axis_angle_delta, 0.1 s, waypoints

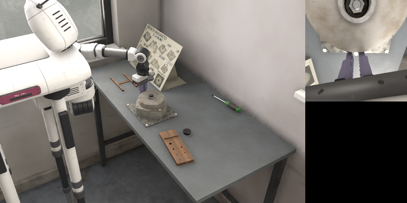R 621 107 71, 0 0 -100, -97 -23 0, 13. Base. Camera -118 -1211 1065, 42 70 -57, 85 -52 0

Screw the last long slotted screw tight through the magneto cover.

position: -0.3 -0.2 0.0; rotation: -0.01 -0.01 1.00 26.7
base: 0.0 0.0 0.0
